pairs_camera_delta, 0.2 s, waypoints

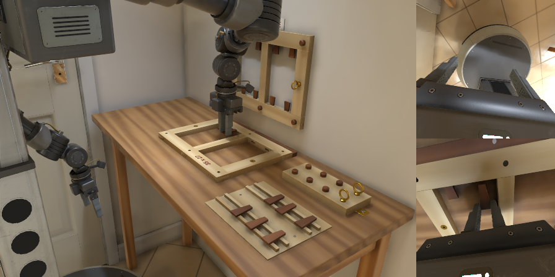R 56 -27 1142, 1 91 41, 60 32 -73, 21. L -412 248 1243, 18 92 36, 63 18 -76, 110. Base. Camera 1270, 0 -91 -41

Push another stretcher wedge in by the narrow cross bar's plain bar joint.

R: position x=+0 y=+11 z=+5 rotation rx=+0.1 ry=-0.3 rz=-0.2 grip=-1 | L: position x=+0 y=+0 z=+0 rotation rx=+0.1 ry=-0.1 rz=-0.1 | base forward=+1 left=+0 turn_left=+0.0
